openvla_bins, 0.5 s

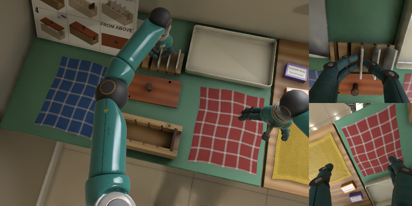R 353 75 977, 1 31 95, -86 -49 17, 126, tips 0 -75 146, 12 74 147, -12 74 147. L 21 -191 1172, 1 31 95, 98 20 -8, 12, tips 0 15 145, 12 -14 146, -12 -14 146. Base. Camera 1121, -1 -31 -95

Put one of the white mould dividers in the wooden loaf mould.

128 128 128 128 128 128 255 128 128 128 128 128 128 128 128 128 128 128 128 128 128 128 0 128 124 128 128 132 128 128 132 128 128 128 128
